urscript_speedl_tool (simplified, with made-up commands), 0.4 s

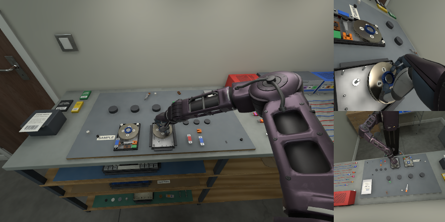R -23 502 415, 1 100 -1, -64 1 77, 22, tips 14 16 91, 14 63 91, 6 37 61, -8 33 55, -18 34 48. Base. Camera 1371, 0 68 73, 100 0 0

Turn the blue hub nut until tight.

speedl(in_tool([0.000, 0.002, -0.002, 0.00, -0.02, -0.89]), a=5)
rq_move(186)
set_thumb([0.000, 0.000, 0.000])
set_index([0.000, 0.000, 0.000])
set_middle([0.000, 0.000, 0.000])
set_ring([0.000, 0.000, 0.000])
set_little([0.000, 0.000, 0.000])
set_base([0.000, 0.000, 0.000])
